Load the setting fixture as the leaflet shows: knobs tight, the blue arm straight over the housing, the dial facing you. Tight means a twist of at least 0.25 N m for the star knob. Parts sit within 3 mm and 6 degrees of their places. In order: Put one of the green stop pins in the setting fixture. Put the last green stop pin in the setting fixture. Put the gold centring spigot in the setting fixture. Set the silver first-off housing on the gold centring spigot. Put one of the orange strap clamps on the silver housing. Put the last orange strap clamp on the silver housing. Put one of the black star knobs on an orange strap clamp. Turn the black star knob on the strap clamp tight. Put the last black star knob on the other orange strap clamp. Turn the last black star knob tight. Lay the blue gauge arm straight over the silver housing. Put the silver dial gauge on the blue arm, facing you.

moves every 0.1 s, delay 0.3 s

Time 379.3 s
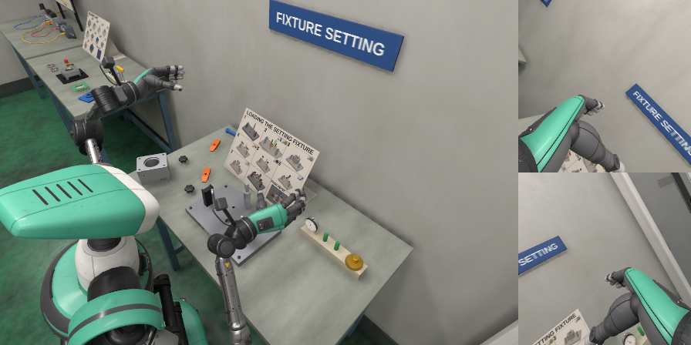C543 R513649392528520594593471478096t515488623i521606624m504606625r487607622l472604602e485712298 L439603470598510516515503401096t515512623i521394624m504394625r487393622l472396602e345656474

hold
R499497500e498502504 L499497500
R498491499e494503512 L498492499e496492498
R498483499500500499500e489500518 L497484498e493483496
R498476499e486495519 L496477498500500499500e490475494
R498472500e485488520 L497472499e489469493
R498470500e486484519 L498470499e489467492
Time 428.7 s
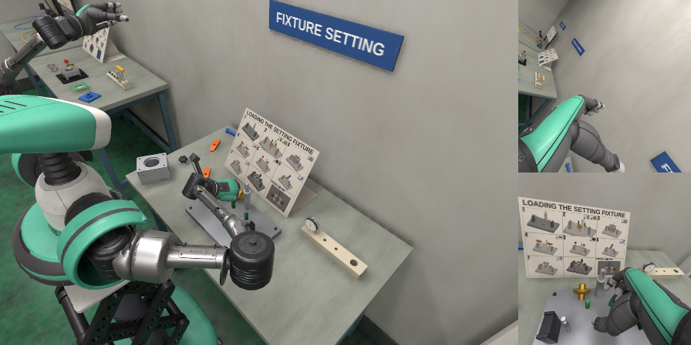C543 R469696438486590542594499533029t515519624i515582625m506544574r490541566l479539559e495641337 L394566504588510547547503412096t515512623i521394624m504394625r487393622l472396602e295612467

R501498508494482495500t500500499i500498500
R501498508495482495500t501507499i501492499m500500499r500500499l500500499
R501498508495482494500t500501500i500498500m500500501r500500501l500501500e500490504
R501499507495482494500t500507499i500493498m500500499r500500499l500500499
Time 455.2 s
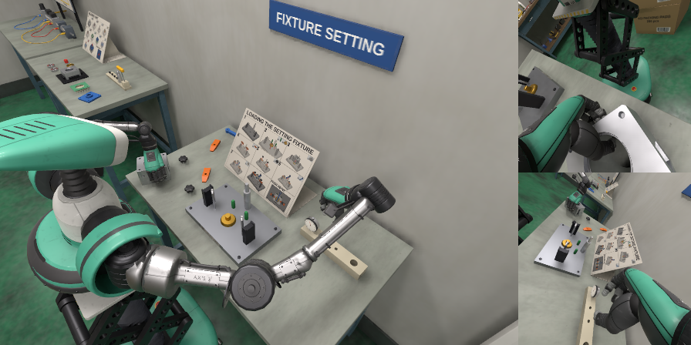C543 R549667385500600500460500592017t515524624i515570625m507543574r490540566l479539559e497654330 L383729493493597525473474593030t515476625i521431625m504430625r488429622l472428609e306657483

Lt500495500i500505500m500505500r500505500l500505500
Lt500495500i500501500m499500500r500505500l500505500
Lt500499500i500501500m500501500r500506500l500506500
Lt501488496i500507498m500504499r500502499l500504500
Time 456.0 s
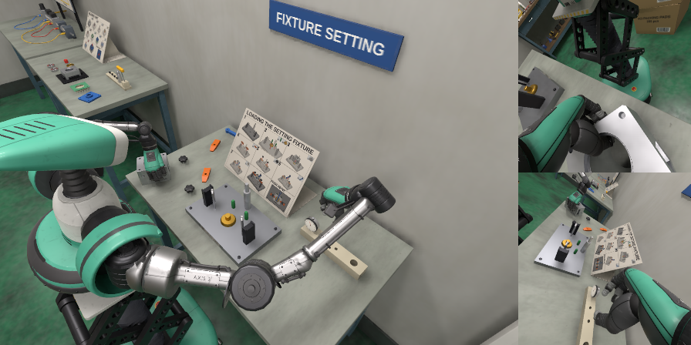C543 R549667385500600500460500592017t515524624i515570625m507543574r490540566l479539559e497654330 L383729493493597525474475593015t516468624i521438625m504437625r487438622l472440609e306657483

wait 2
L500491500
L500481499
L502470498
L504462494501501500500
L511454488502504500500i500519493m501510496r500504499
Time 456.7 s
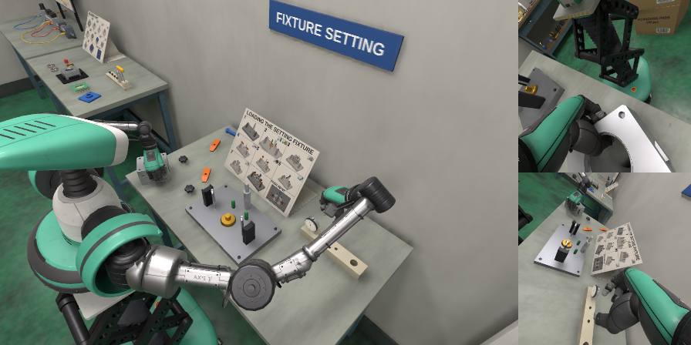C543 R549667385500600500460500592017t515524624i515570625m507543574r490540566l479539559e497654330 L383728493493597524474475593015t515467624i520438625m504437626r488438621l472441609e306657483

L519455481501508501500
L527461475501511501500t502471487i499519493m500509496l500501500
L530477474501513501500i499512495m500503499r500501500l500502500e538545516
L532482473501514501500t499512506i500497502m499497503r500499501l500502500e545539516
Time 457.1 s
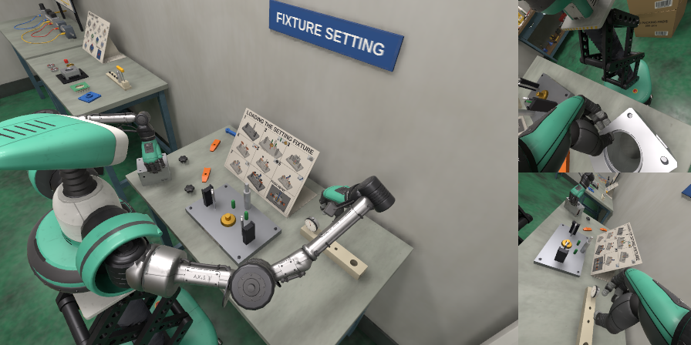C543 R549666385501600500460500592017t515524624i515570625m507543574r490540566l479539559e497653330 L387711490495597525479474594000t516452619i521445624m505445623r488442620l472441609e307657484

L522489481t499509506i500501502m500499503r500502501l500505500
L510494491500504500500t499506504m500501502r500503501
L500500498t500498501i500505500m500504500r500504500
Li500506499m500505500r500505500
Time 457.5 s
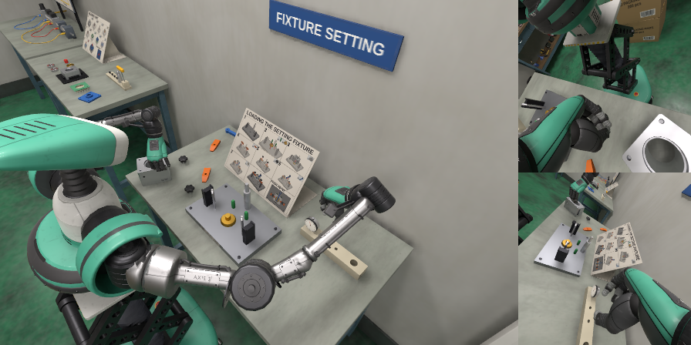C543 R549667385501600500460500592017t515524624i515570625m507543574r490540566l479539559e497654330 L398703481498596527494473596000t515456622i521443625m504444624r488442621l472443609e319670489

L499500500t501489496i499507497m500502499
Lt503477490i499513494m500505497
Lt503477489i499513494m500505497
L500496500t503485494i499508497m500501499r499497500l500497500
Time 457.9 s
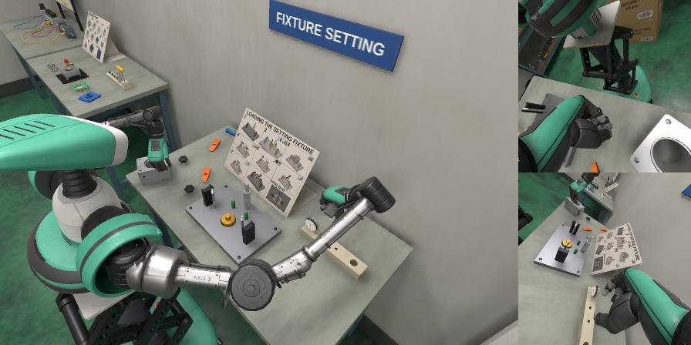C543 R549667385501600500460500592017t515524624i515570625m507543574r490540566l479539559e497654330 L398703480499596527496473596000t514457624i521448625m504448625r488448622l472447609e323672490

L499490500t501506499i499494500m500490501r500492500l499489501
L499483500t501520501i501482501m500484501r500480501l500484501
L500478499t501526502i501480501m500481501r501485500l500484500e504491504
L500476499t500522501i500484500m500487500l501491500e505488505
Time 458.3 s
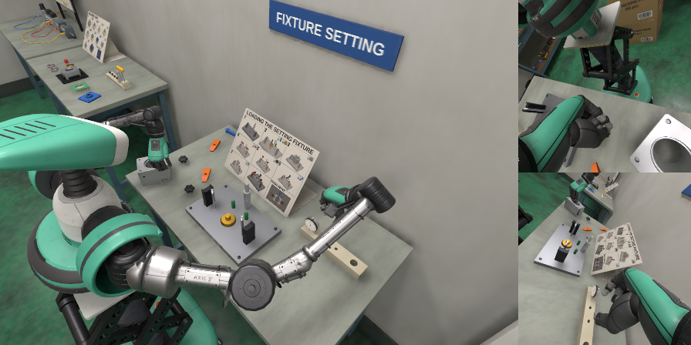C543 R549667385500600500460500592017t515524624i515570625m507543574r490540566l479539559e497654330 L398702480499596527495473596000t514453623i522447625m504447625r487447621l472445609e323672490

L500475500m500493500r500493499l501492499e505487505
L500479500t500504500e504490504
L500484500i499500500e503491503
L500492500
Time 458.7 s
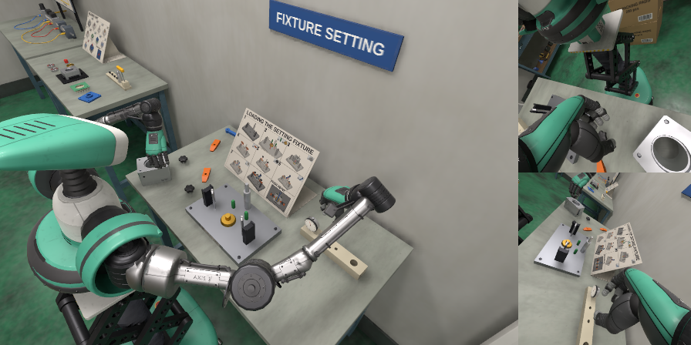C543 R549667385500600500460500592017t515524624i515570625m507543574r490540566l479539559e497653330 L398693480499596527496473596037t515479624i522426626m504427625r488430622l472428610e324669491

hold
hold
L493502505500498500500
L487505511500496500500
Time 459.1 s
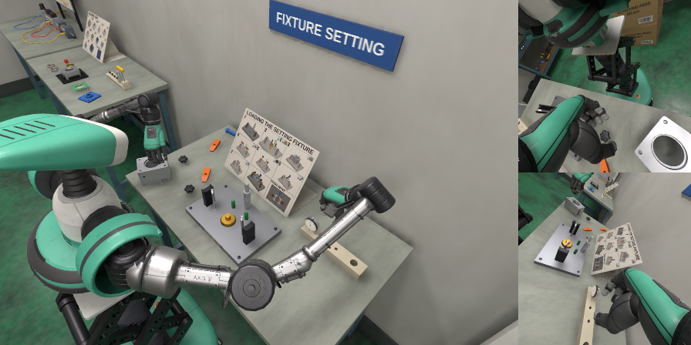C543 R549667385500600500460500592017t515524624i515570625m507543574r490540566l479539559e497654330 L398688480499596527495473596040t515481624i521425626m504426625r488425621l473423609e326666493

L480517517500491500500
L477530520499487500500
L476536521499485500500
L479534519500486500500
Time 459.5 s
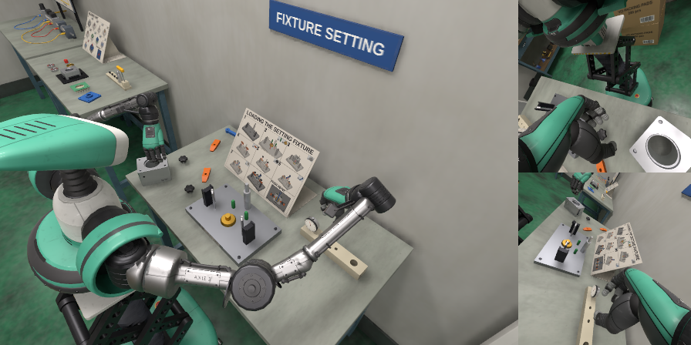C543 R549667385500600500460500592017t515524624i515570625m507543574r490540566l479539559e497654330 L395689483498596527492473596040t515481624i521425626m504426625r488425621l473423609e322665492

L484529515500490499500
L489523510500494499500
L494513505500497500500
L497505502
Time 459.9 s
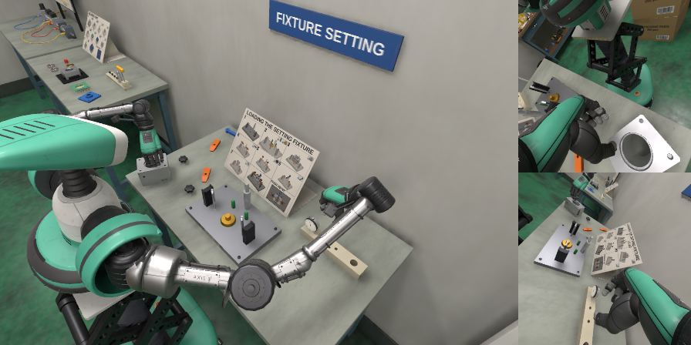C543 R549667385500600500460500592017t515524624i515570625m507543574r490540566l479539559e497654330 L386703490492597525473474593040t515481624i521425626m504426625r488425621l473423609e308655485

hold
hold
hold
hold
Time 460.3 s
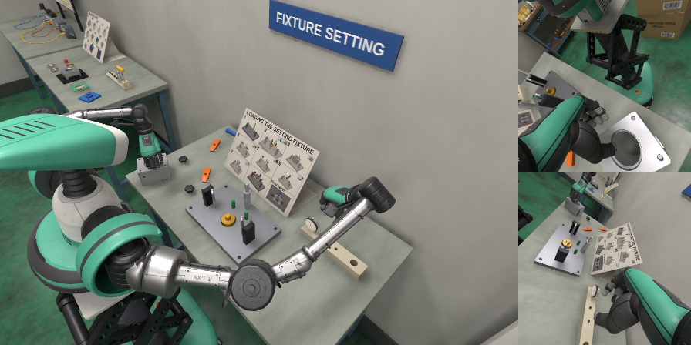C543 R549667385500600500460500592017t515524624i515570625m507543574r490540566l479539559e497654330 L384708492491597524470474592040t515481624i521425626m504426625r488425621l473423609e305652483

L500507500
L501515500500499499500
L500522500
L500525500
L500528500
L500528500
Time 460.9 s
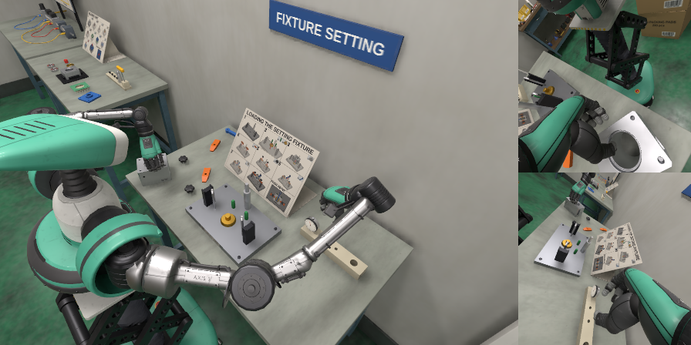C543 R549667385500600500460500592017t515524624i515570625m507543574r490540566l479539559e497654330 L384713492492597524469474591040t515481624i521425626m504426625r488425621l473423609e305652483

L500524500
L500520499
L500515499
L500510500
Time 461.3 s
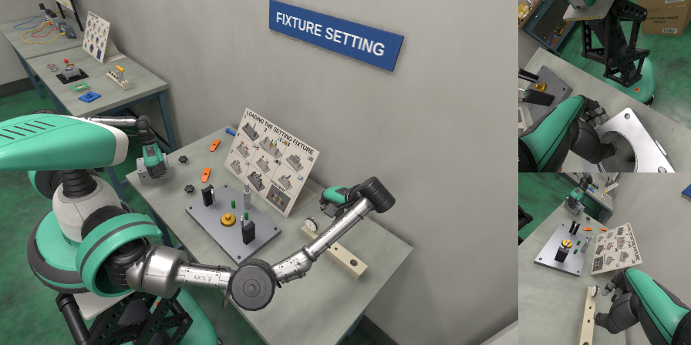C543 R549667385500600500460500592017t515524624i515570625m507543574r490540566l479539559e497654330 L384723492492597524469474591040t515481624i521425626m504426625r488425621l473423609e305654483

L500505500
L500503500
hold
hold
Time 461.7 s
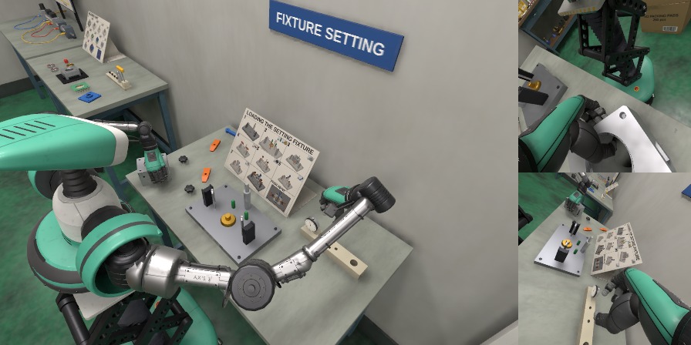C543 R549667385500600500460500592017t515524624i515570625m507543574r490540566l479539559e497654330 L384728492492597524469474591040t515481624i521425626m504426625r488425621l473423609e306656483

Lt500497500i500504500m500503500r500502500l500503500
Lt500495500i500506500m500505500r500504500l500505500
Lt500495500i500506500m500505500r500504500l500505500
Lt500496500i500506500m500505500r500504500l500505500
Lt500496500i500506500m500505500r500504500l500505500
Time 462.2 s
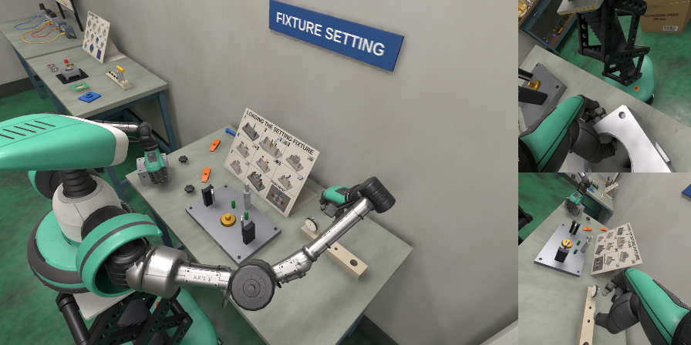C543 R549667385500600500460500592017t515524624i515570625m507543574r490540566l479539559e497654330 L384729492492597524469474591039t515480624i521426626m504427625r488425621l473424609e306656484

Li500506500m500505500r500504500l500505500
Lt500496500i500506500m500505500r500504500l500505500
Lt500496500i500502500m500505500r500504500l500505500
Lt500496500i500501499m500506500r500504500l500505500
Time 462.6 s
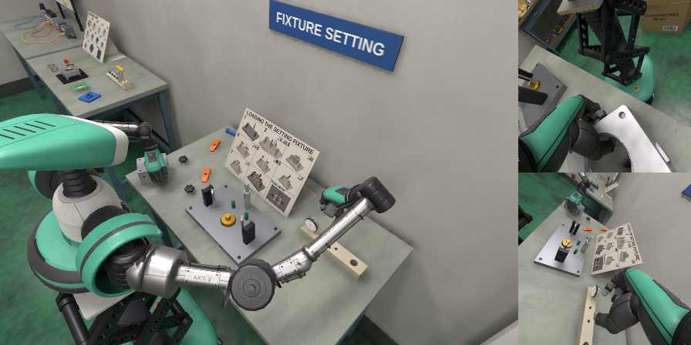C543 R549667385500600500460500592017t515524624i515570625m507543574r490540566l479539559e497654330 L384729492492597524469474591026t515475624i521435626m504433625r488431621l473431609e306656484

Lt500496500m500500499r500504500l500505500
Lt500494498i500507498m501503498r500507500l500506500
Lt502482494i500513497m501506497r500508500
Lt503472489i499519494m501510496r500503499
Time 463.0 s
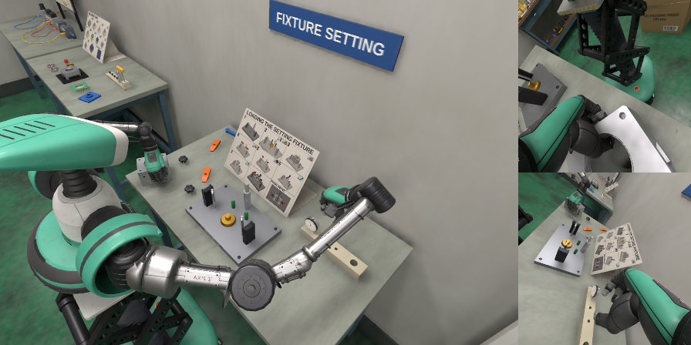C543 R549667385500600500460500592017t515524624i515570625m507543574r490540566l479539559e497654330 L384729492492597524469474591018t515471624i521437626m504438626r488436621l472437609e306656484

Lt503470487i499519493m500510496r500505498
Lt503469487l500501500
Li499519493l501502499
hold
hold
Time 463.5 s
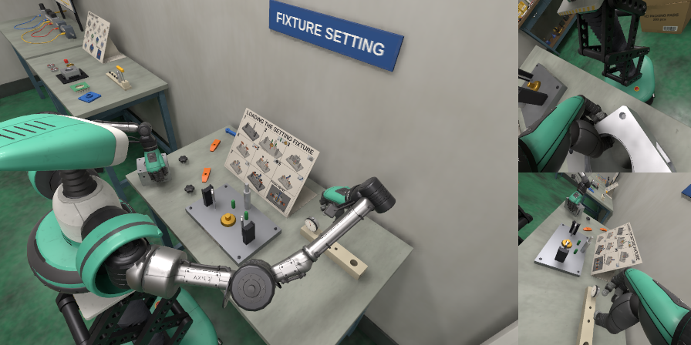C543 R549667385500600500460500592017t515524624i515570625m507543574r490540566l479539559e497654330 L384729492492597524469475592014t515469624i521440626m504439625r487440622l472443609e306656484

L500498501
L500497501
L500495501l500501500
L500492501
L500489501
L500486500
L500484498
L500484498
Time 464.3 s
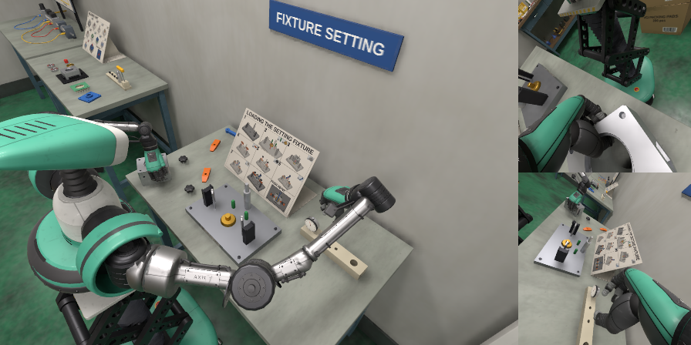C543 R549667385500600500460500592017t515524624i515570625m507543574r490540566l479539559e497654330 L384728492492597523469475592015t515469624i521439626m504439625r487440622l472443609e306656484

L500487498i499522491m501510496r501505498l500501500
hold
L500490498
hold
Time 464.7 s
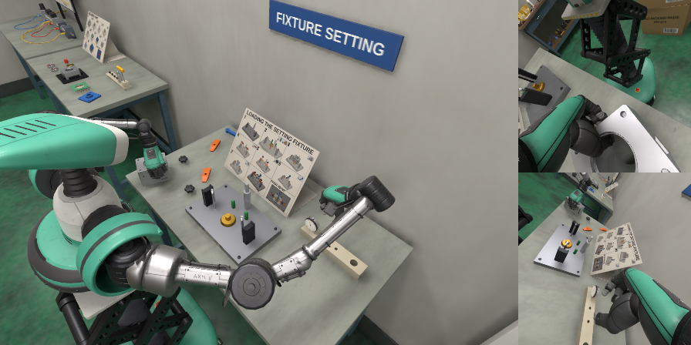C543 R549667386500600500460500592017t515524624i515570625m507543574r490540566l479539559e497653330 L384725492493597523469476592015t516468624i521438627m504439625r487441622l473444609e305655483

hold
hold
hold
hold
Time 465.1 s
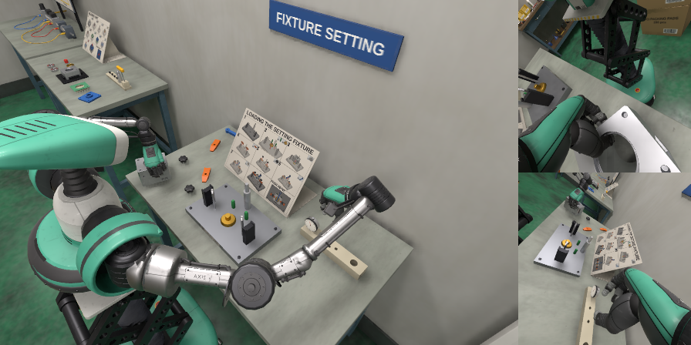C543 R549667386500600500460500592017t515524624i515570625m507543574r490540566l479539559e497654330 L384723493493597523469476592015t516468624i518438626m504439625r488441621l473445609e305654483

L501494497
L501494497502499501500
L500494497t501470487
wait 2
L500496498
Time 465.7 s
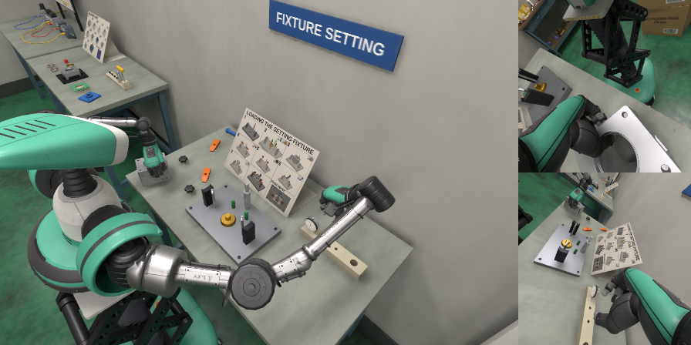C543 R549667386500600500460500592017t515524624i515570625m507543574r490540566l479539559e497654330 L384723492492597523468475592015t516468624i518438626m504439625r488441621l473445609e305654483

L500497498
L500499498
L500500498t500471487
L500499498502501501500
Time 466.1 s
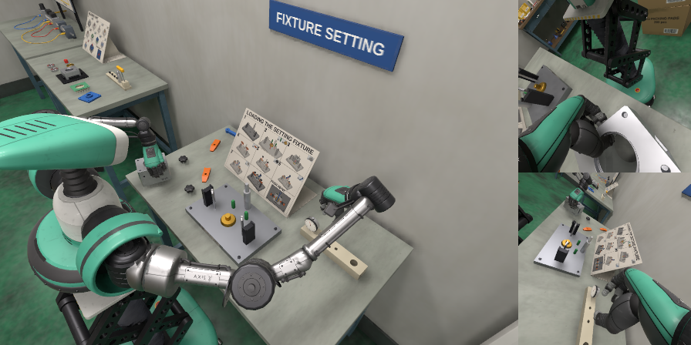C543 R549667386500600500460500592017t515524624i515570625m507543574r490540566l479539559e497654330 L384723492492597523468475592015t516468624i518438626m504439625r488441621l473445609e305654483

L500498498501502500500
L500497496501504500500
L501497494501506500500
L502497491501509501500
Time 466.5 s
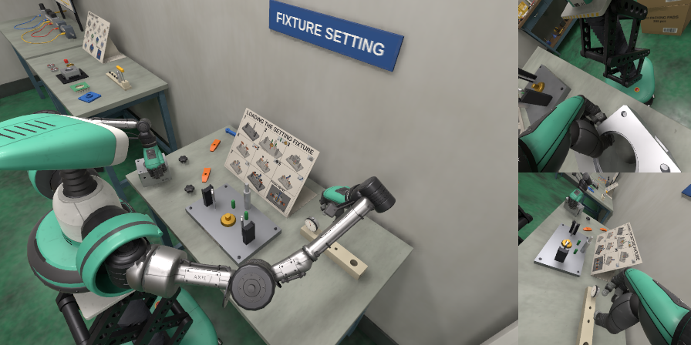C543 R549667385500600500460500592017t515524624i515570625m507543574r490540566l479539559e497654330 L384724492492597524470474592014t516468624i518438626m504439625r488442621l473445609e306655483

L503496488500511501500
L504496486500512501500t498470487i502522491m500507497r500501500
L504497485501513500500
L504497486501514500500
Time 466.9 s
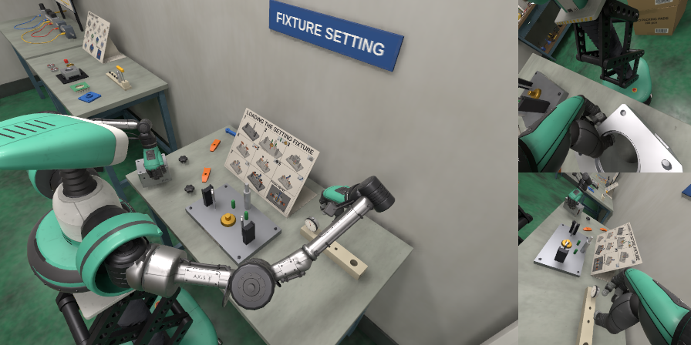C543 R549667386501600500460500592017t515524624i515570625m507543574r490540566l479539559e497654330 L385724490494597525478474594014t517469624i518439626m504440625r488443620l473445609e306656484

L504497485500515501500i497519492m500506498
L505497485500516501500
L505497485501516501500
L505497486501516501500i500520492r500502499
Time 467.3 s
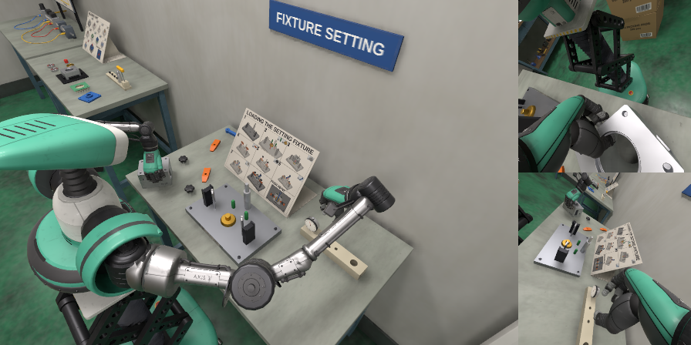C543 R549667385501600500460500592017t515524624i515570625m507543574r490540566l479539559e497654330 L386724486499597526494474596014t517470624i524440626m504441625r488443621l473445609e308659485

L504497486501515501500
L504497487501515500500
L504497487501515500500t495469486i497519492m500504498
L504498488501514501500e509508504
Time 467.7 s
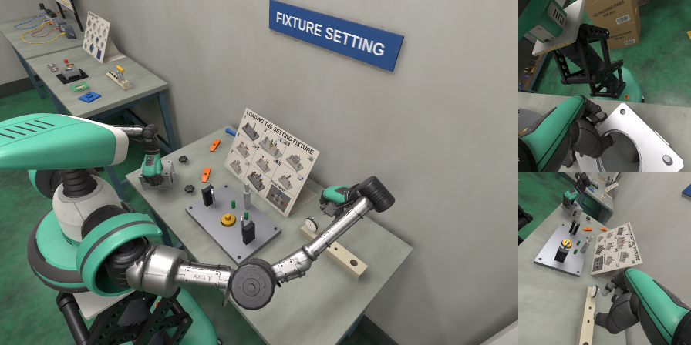C543 R549667386501600500460500592017t515524624i515570625m507543574r490540566l479539559e497654330 L388724481504597525514475596014t518469624i522439626m504441625r488444620l473445609e311664486

L504498489501513501500
L503497491501511501500
L503497492501509500500t496470487i499521492
L502498493501507500500
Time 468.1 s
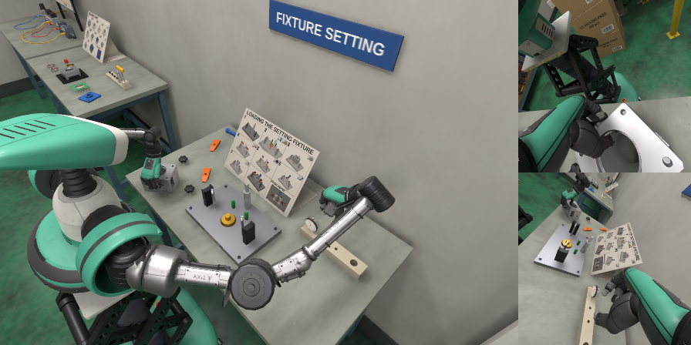C543 R549667386501600500460500592017t515524624i515570625m507543574r490540566l479539559e497653330 L389724477508597524533475591014t517469624i521438626m503441625r488445620l473445609e315668488

L502498494501505500500
hold
Lt495470487
hold
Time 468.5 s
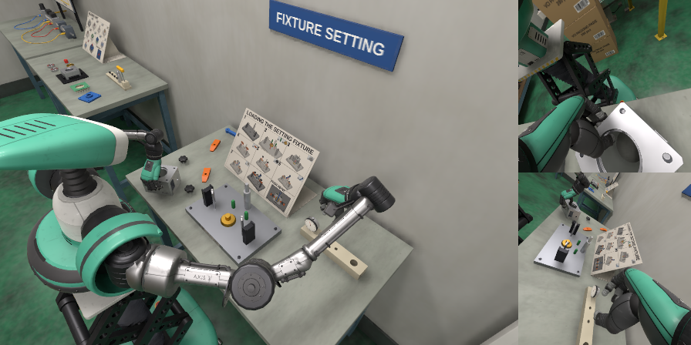C543 R549667385501600500460500592017t515524624i515570625m507543574r490540566l479539559e497653330 L390724475510597523541475587014t517469624i521438626m503441625r488445620l473445609e317670488

hold
L500495499501500501500
hold
L500495498502500500500t494471487m501505499
L500496498
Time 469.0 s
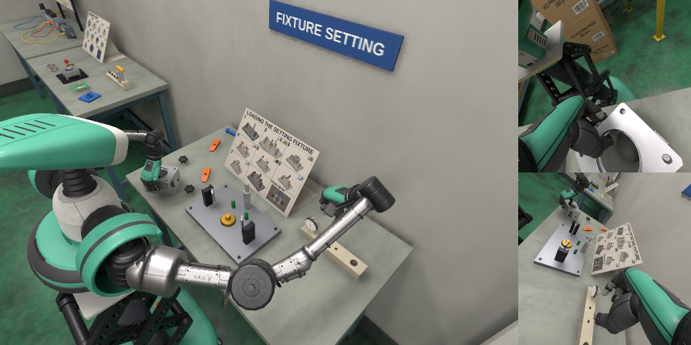C543 R549667385500600500460500592017t515524624i515570625m507543574r490540566l479539559e497653330 L390724475510597523542475587014t517469624i521438626m503441625r488445620l473445609e317670488

L500495498501500501500
L500495499501500501500
hold
Lt496472488i499523491m501507497r501503499
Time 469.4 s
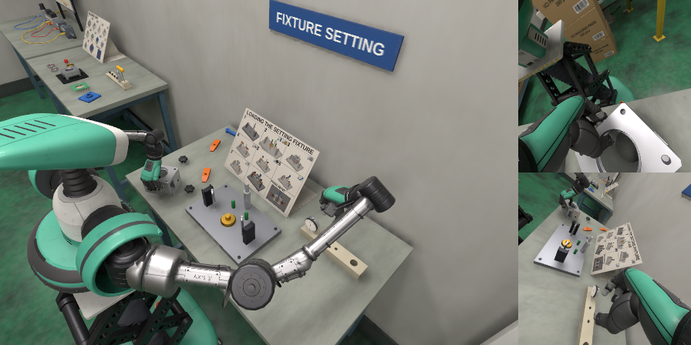C543 R549667385500600500460500592017t515524624i515570625m507543574r490540566l479539559e497653330 L390724475509597524541474587015t515468624i520437626m503440626r488444620l473445609e317670488

hold
L500500499500501499500t498485495i500512496m500504498r500502499
Lt501500500i501500500m499500500r499500500
Lt501501500i501499500m500499500r500499500l500499500
Lt500501499i501498500m500498500r500498500l500498500
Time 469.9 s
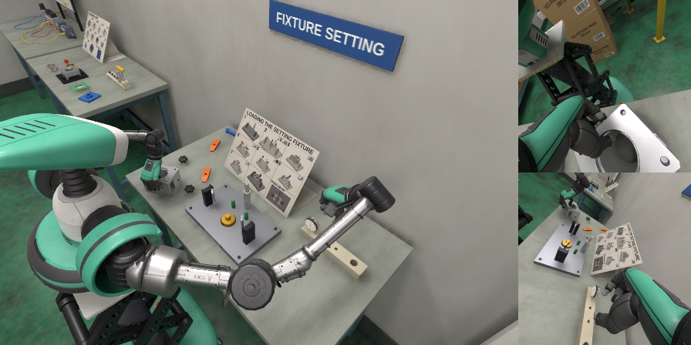C543 R549667385501600500460500592017t515524624i515570625m507543574r490540566l479539559e497653330 L390723475509597524541475587015t513468624i518437626m504439626r488443621l473445609e318670488

Lt500501499i501498500m500497500r500497500l500497500
Lt500502500i501497500m500497500r500496500l500496500
Lt500507500i500493499m500492499r500490501l499488500
Lt500507500i500493499m500492499r500489501l500488501
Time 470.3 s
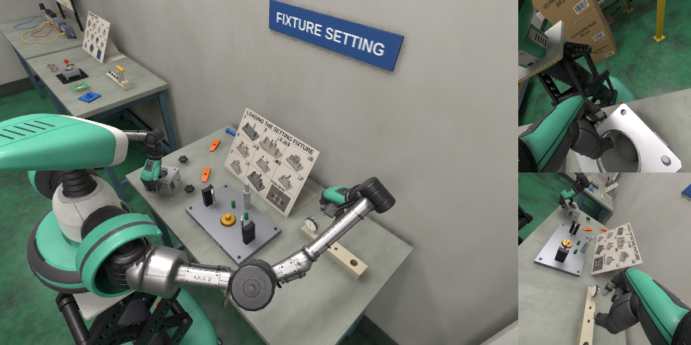C543 R549667385500600500460500592017t515524624i515570625m507543574r490540566l479539559e497653330 L390723475510597524542475587020t515471624i520435627m503437626r488441621l473443609e318670488

Lt500505500i500496499l500490500
Lt500501501m501498500l500493500
hold
Li501501500r500499500
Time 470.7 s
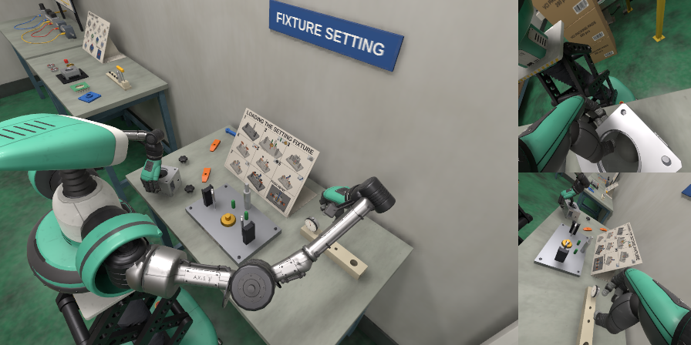C543 R549667385500600500460500592017t515524624i515570625m507543574r490540566l479539559e497653330 L390723475510597524542474587035t514478624i520428625m503429625r487430622l473430610e318670488

Lt501500500
hold
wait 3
L499500501499501499500
hold
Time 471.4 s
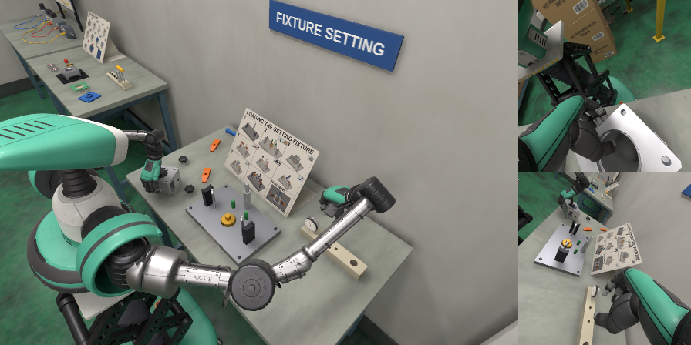C543 R549667385500600500460500592017t515524624i515570625m507543574r490540566l479539559e497653330 L390723475510597524542474587034t515478624i521429625m504428625r487428622l472426609e318670488

L500500501499501499500
hold
L500500500
hold
R500499500
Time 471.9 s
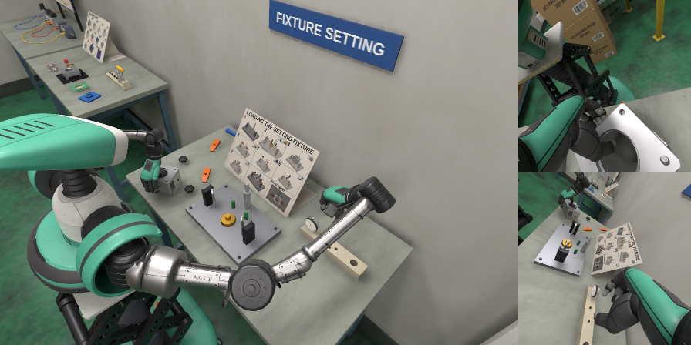C543 R549667385500600500460500592017t515524624i515570625m507543574r490540566l479539559e497653330 L390724475511597523542475587034t515478624i521429625m504428625r487428622l472426609e317670488

R499494500e500499503 L501499499e500499499
R499487499e499495506 L501492499e500495497
R499479499e498486508 L500482499501500499500e500488496
R499474499e498481510 L499474499e499484496
R499474500e498480511 L499474499e500484497
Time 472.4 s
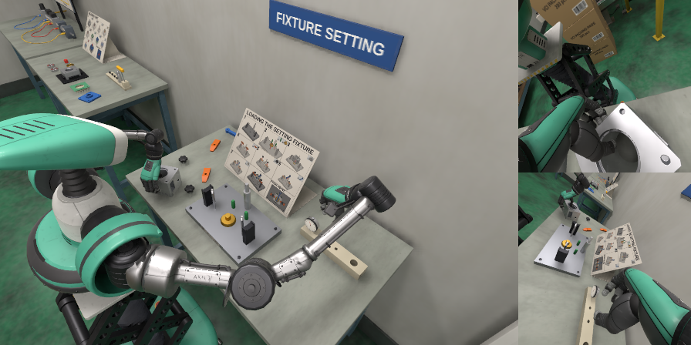C543 R549665385500600500460500592017t515524624i515570625m507543574r490540566l479539559e497653330 L391723475511597522543475587034t515478624i521429625m504428625r487428622l472426609e317670488

R499478500e498482508 L500478500e501485497
R500481501e497481506 L501480500e501485497
R500481501e497480505 L500480500e501484497
R500481500e497480505 L500481500e501483497
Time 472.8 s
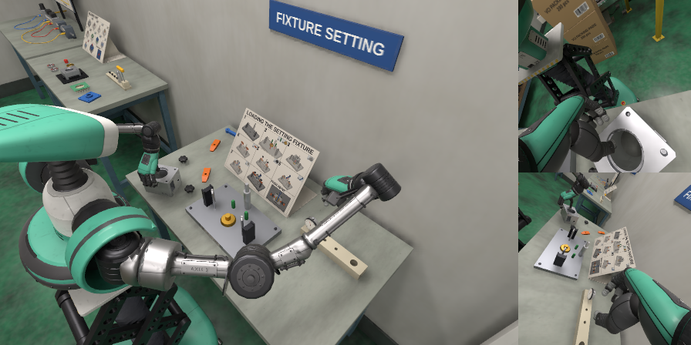C543 R549655385501600500460500592017t515524624i515570625m507543574r490540566l479539559e496647334 L390713475512597523542474587034t515478624i521429625m504428625r487428622l472426609e317664487

R500481500e497479505 L499481500e501483497
R500479500e497478506 L500479500e501482497
R500478501e497477506 L500478500e501481497
R500480500e498478506 L500479500e501481497
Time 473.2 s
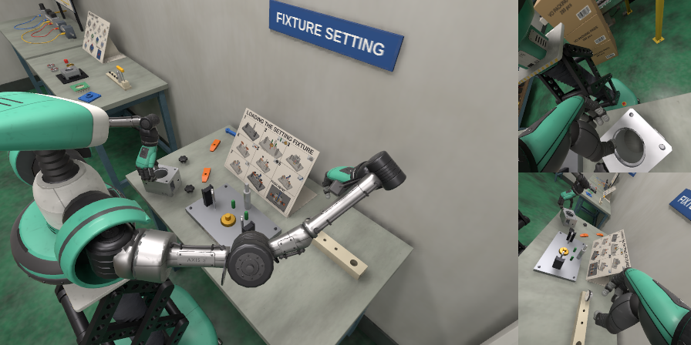C543 R549647385500600500460500592017t515524624i515570625m507543574r490540566l479539559e495639337 L391706475512597523542474587034t515478624i521429625m504428625r487428622l472426609e317658486

R500485501e498480503 L500484500499500501500e501482497
R501492500 L500491500e501489498
Le500497499
hold
